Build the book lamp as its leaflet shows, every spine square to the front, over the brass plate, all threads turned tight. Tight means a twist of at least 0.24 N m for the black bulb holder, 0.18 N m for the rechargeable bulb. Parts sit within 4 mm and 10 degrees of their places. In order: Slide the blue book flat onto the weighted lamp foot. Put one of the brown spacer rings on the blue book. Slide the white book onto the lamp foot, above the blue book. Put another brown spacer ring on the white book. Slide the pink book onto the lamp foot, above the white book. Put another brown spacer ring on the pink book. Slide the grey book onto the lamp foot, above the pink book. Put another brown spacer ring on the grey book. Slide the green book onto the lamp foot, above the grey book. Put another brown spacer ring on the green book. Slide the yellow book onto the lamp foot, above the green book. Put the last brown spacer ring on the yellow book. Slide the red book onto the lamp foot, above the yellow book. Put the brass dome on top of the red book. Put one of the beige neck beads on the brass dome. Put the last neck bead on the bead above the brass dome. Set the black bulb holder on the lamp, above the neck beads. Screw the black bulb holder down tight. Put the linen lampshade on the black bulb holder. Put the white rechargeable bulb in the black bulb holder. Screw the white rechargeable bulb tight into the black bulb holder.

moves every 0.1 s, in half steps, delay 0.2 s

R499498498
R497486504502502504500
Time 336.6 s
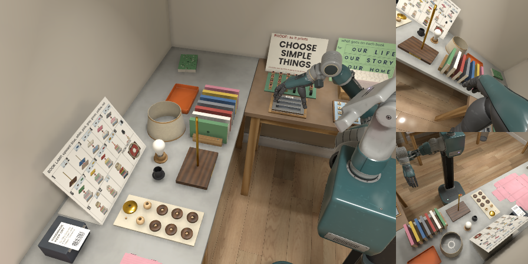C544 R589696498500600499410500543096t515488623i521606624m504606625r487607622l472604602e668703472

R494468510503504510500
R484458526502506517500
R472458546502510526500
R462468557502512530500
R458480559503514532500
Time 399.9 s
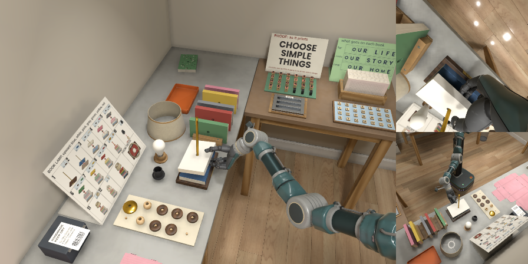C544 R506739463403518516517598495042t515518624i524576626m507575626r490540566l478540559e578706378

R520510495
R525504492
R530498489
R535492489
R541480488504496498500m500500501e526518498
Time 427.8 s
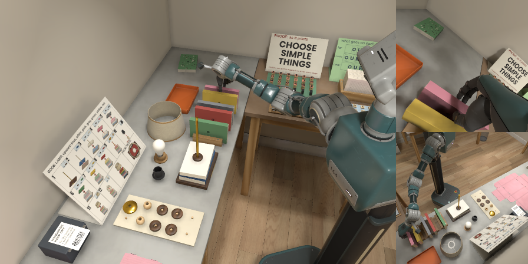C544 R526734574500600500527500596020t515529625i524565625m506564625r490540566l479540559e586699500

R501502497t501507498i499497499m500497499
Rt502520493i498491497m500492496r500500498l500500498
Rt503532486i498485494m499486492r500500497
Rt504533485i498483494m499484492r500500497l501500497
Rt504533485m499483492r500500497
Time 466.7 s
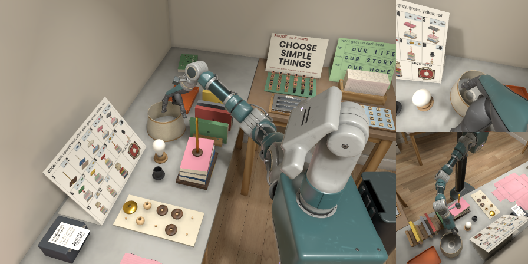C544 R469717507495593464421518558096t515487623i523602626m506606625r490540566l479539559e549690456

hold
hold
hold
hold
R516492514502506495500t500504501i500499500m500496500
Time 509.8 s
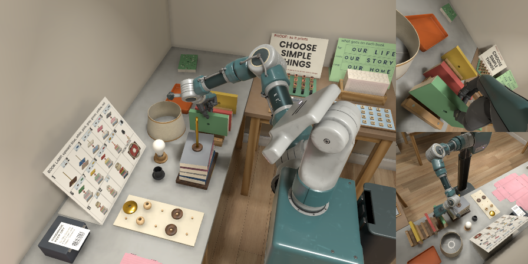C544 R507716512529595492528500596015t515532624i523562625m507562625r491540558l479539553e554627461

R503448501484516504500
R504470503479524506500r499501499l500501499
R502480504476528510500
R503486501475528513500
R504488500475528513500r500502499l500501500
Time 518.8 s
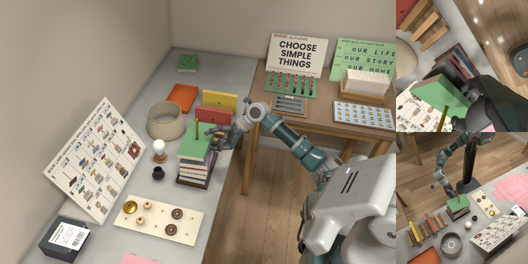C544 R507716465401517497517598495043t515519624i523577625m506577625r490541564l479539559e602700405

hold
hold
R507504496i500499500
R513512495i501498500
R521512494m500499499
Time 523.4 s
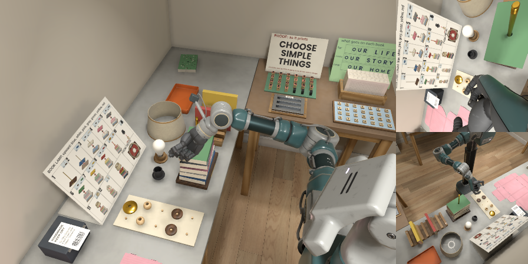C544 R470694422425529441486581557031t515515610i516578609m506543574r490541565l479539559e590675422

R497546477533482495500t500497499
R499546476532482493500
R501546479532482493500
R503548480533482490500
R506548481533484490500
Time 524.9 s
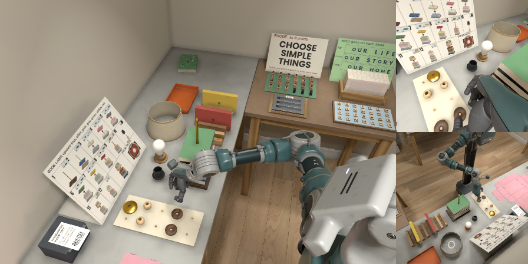C544 R473733411470589466462521590031t516515608i516579608m506544574r490541566l478539560e579685420

R504534491529484481500
R501530493529484481500
R501530493526484480500
R502526495522486482500
R500520496518490487500
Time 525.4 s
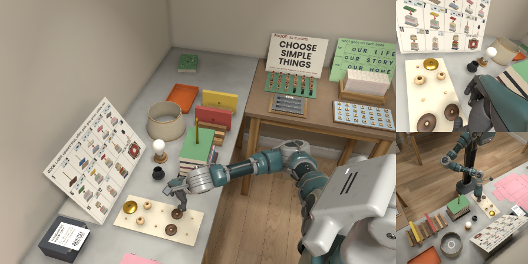C544 R475742410490599488451506587031t516515608i516579608m506544574r490541566l478539560e572692417

R500512496513492491500
R501508497508494494500
hold
R501500497502500499500
hold
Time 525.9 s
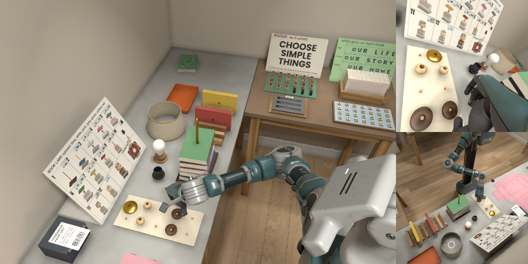C544 R475747410500600499444501583031t516515608i516579608m506544574r490541566l478539560e569695416

hold
R501518497
R501536497
R502544495
R501540497
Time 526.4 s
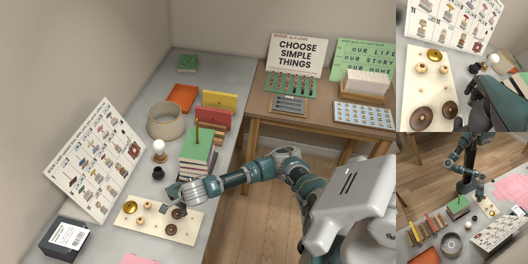C544 R475749410500600500444500583031t516515608i516579608m506544574r490541566l478539560e569697415

R500536496
R501532497
R503528496e499504498
R504524498
R500512500
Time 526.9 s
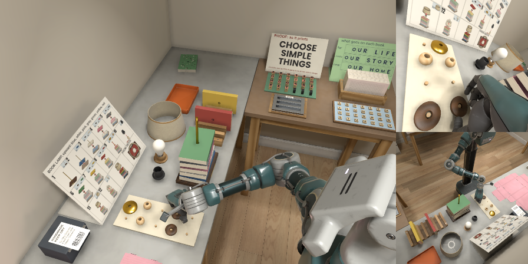C544 R475759410501600500444501583031t516515608i516579608m506544574r490541566l478539560e569700413

R501504497
hold
hold
Rt501505499i501495500
hold
hold
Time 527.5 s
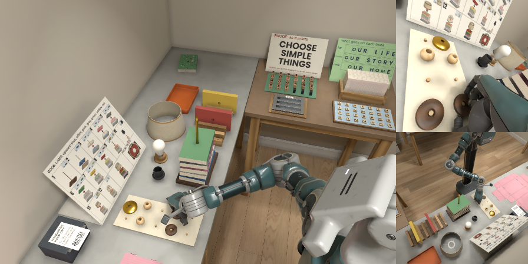C544 R475762410500600500444500583030t516516607i516577608m506544574r490541566l478539560e569700413

Rt501504500i501495500
Rt500500499i500498500
Rt500502499i500497499m500499498r500500498l501500498
Rt500503499i500497498m500500497r500500497l501500497
Ri500496499m500500497
Rt500503500m500500497r500500497l501500497
Rm500500497r500500497
Rm500500497r500500497l500500498
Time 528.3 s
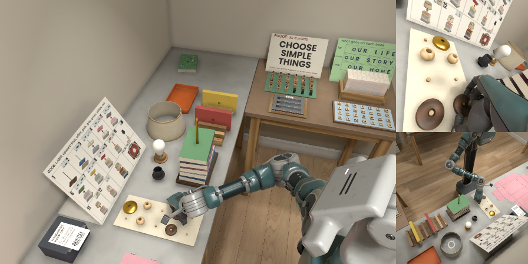C544 R475762410500600500444500583023t516520606i516573607m506544571r490541563l479539557e569700413

Rm500500497r500500497l500500498
hold
R502500499m500500497r499501498l500501498
hold
hold
R502488499t500503499m500501499r500501499l500501499
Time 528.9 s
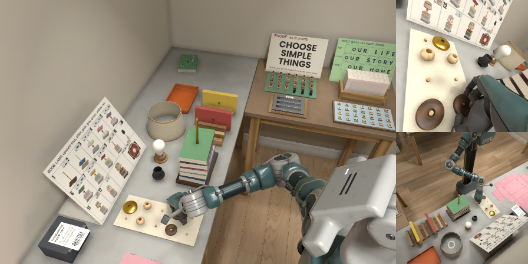C544 R475762410500600500444500583023t516520607i516573608m506544565r490541558l479540553e569700413

R502474499
R499452498
R499434498500496500500
R502412504500490500500
R504396512500486500500
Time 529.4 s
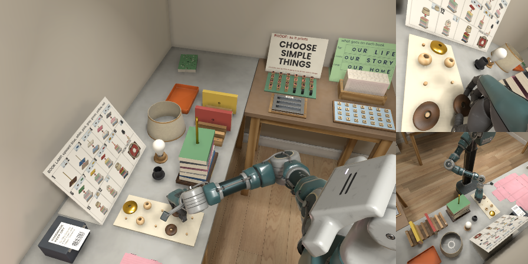C544 R475753410500600500443500582023t516520606i516573608m506545564r490542558l478541552e569697415

R507388523500488500500
R509388531500490500500
R513392538e520430526
R516396546500496500500
R520400553
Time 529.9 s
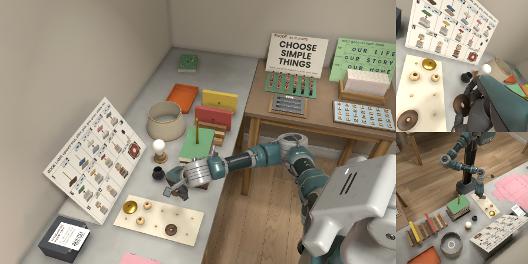C544 R476728416500600500436500577023t516520606i516573608m506545564r490542558l478541552e572685421

R524404557
R527408563
R529412566
R532416571502502499500
R536422576502504499500
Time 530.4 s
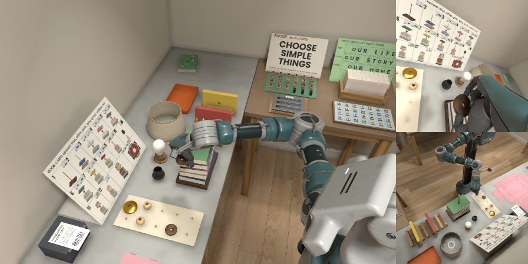C544 R483701433500600500435500576023t516520606i516573608m506545564r490542558l478541552e581664425

R538428579
R540432583500504500500
R544442587500506500500
R547452588500508500500
R549472587502508499500
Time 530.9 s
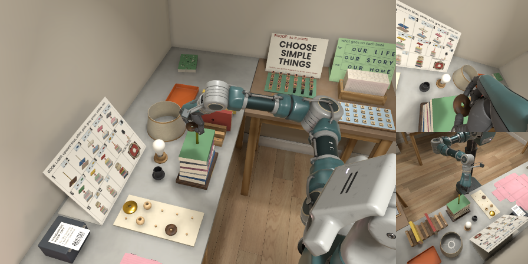C544 R493683455500600500438500579023t516520606i516573608m506545564r490542558l478541552e590650424

R544494583502508499500
R532520560500508500500
R521534532500508500500
R509524509
hold
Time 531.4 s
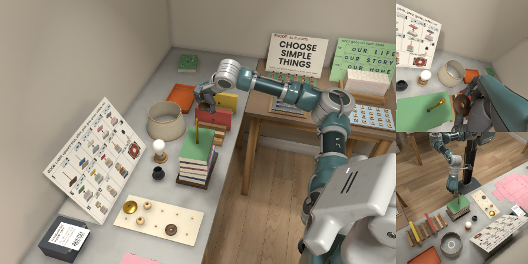C544 R502684473501600499444501583023t516520606i516573608m506545564r490542558l478541552e594643423

hold
hold
R489502488
R477504476
R468506467
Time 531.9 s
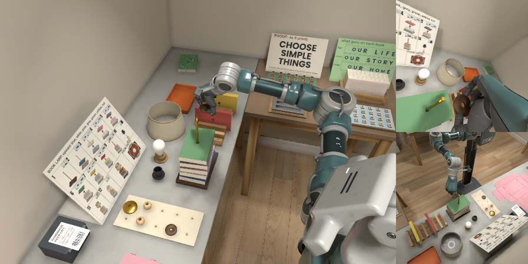C544 R502685473501600500444500583023t516520606i516573608m506545564r490542558l478541552e594644423

R469504469
R476510479
R487514488
R496512497
R500508500
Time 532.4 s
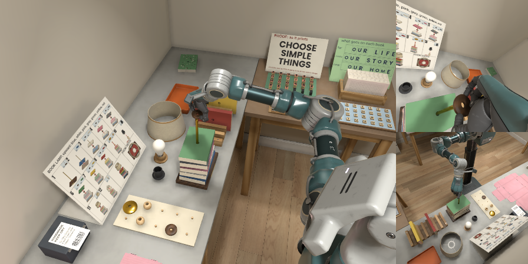C544 R495688468501600500444501583023t516520606i516573608m506545564r490542558l478541552e588652425

R500506500
R501506497
R501506497
R503506496
hold
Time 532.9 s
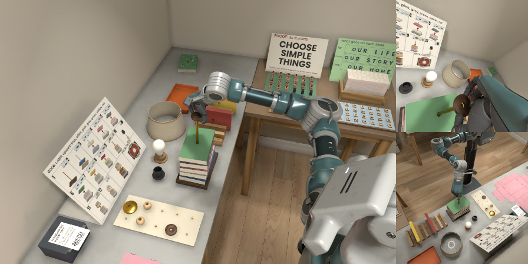C544 R495690468501600500444501583023t516520606i516573608m506545564r490542558l478541552e588653425

hold
R501498497
hold
R501498497499500503500
R501504497496500509500
R503510496491500513500
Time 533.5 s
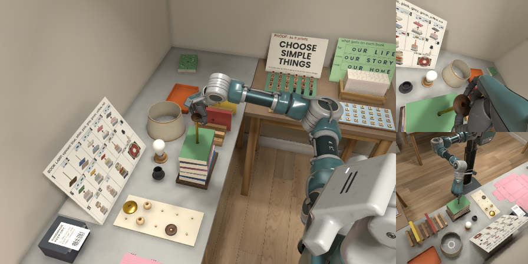C544 R495691468501600500444501583023t516520606i516573608m506545564r490542558l478541552e589652425

R503514496486500521500
R503516496480500528500
R504520498480500530500
R504528498480500530500
R504542498480500528500
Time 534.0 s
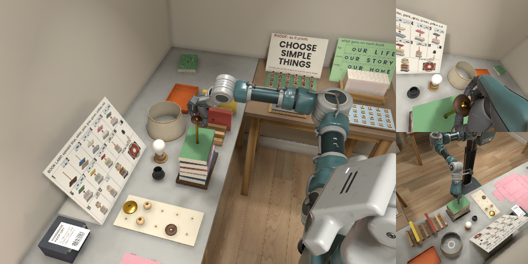C544 R494694468486599490444501583023t516520606i516573608m506545564r490542558l478541552e594643423

R504556498485500523500
R504574498492500515500
R501584497t499504499i501495498
R501578497
R502564495
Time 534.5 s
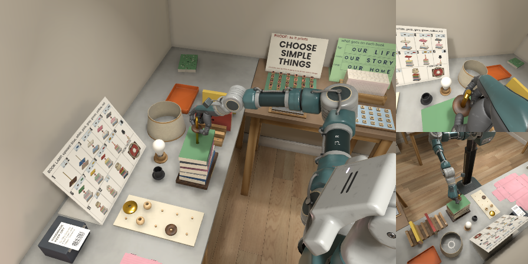C544 R494709468465591476444500583023t516521606i517573608m506545564r490542558l478541552e595642422

R502544495
R503530496
R503516496
hold
hold
